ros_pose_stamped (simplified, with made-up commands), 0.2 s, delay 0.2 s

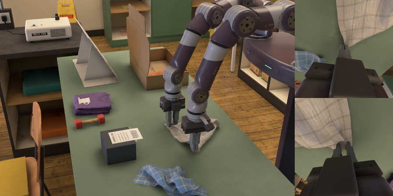R 508 -27 13, 0 0 -100, 100 9 0, 20. L 488 184 34, 1 0 -100, -100 1 -1, 1. Base. Camera 917 1208 815, -21 -86 -47, -97 24 -1
right_pose: {position: {x: 0.5076, y: -0.0272, z: 0.0134}, orientation: {x: 0.674, y: 0.739, z: -0.001, w: 0.001}}
right_gripper: {position: 0.0199}
left_pose: {position: {x: 0.4879, y: 0.1836, z: 0.0344}, orientation: {x: -0.703, y: 0.712, z: -0.001, w: 0.004}}
left_gripper: {position: 0.0013}
base: {forward: 0.0000, left: 0.0000, turn_left: 0.000}

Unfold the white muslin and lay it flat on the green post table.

right_pose: {position: {x: 0.5125, y: -0.0273, z: 0.0113}, orientation: {x: 0.673, y: 0.739, z: -0.001, w: 0.001}}
right_gripper: {position: 0.0119}
left_pose: {position: {x: 0.4884, y: 0.1836, z: 0.0342}, orientation: {x: -0.703, y: 0.712, z: -0.001, w: 0.004}}
left_gripper: {position: 0.0000}
base: {forward: 0.0000, left: 0.0001, turn_left: 0.000}
